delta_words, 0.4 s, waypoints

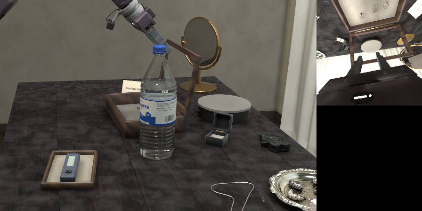R 27 301 1488, 64 74 22, -34 1 94, 49. Camera 563, 1 32 95, 100 -3 0

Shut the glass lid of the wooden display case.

R right 58 up 20 away 67 tipaway 1 cw 2 tipright 1
